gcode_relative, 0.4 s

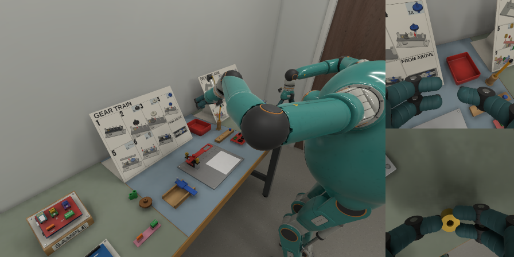R 345 -358 28, -2 -6 -100, -49 -87 6, 12, tips 0 -17 129, 12 12 131, -12 13 131. L 522 258 237, 70 -29 -65, -38 -92 0, 16, tips 0 17 130, 12 -16 131, -12 -16 130. Base. Camera 31 897 589, 57 -64 -51, -76 -65 -2

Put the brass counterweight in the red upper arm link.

T1 G91 G1 X42.0 Y52.1 Z68.2 A-0.1 B-2.8 C25.8 S0.0
T2 G91 G1 X0.0 Y0.0 Z0.0 A0.0 B0.0 C0.0 S16.9
